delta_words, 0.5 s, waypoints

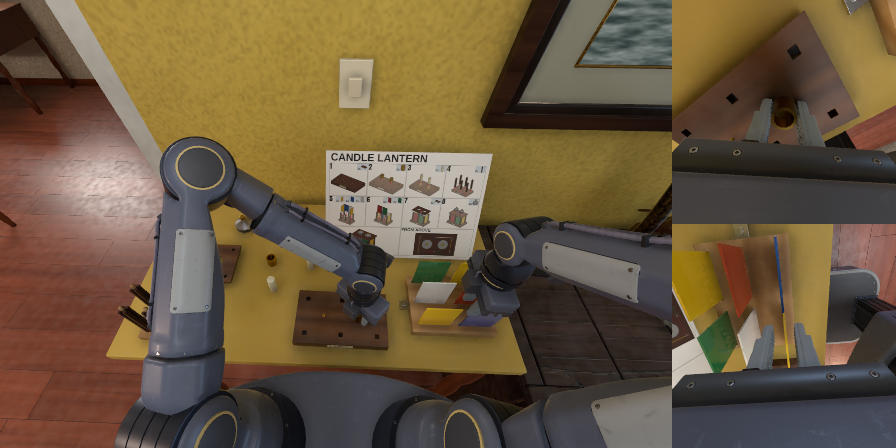R 280 573 246, 0 100 0, -5 0 -100, 22. L 56 685 267, 0 100 0, 72 0 -69, 27. Base. Camera 1528, 0 78 62, 100 0 0

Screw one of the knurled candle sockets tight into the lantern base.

R right 0 L left 1 down 1 cw 29 close 8 B500500500
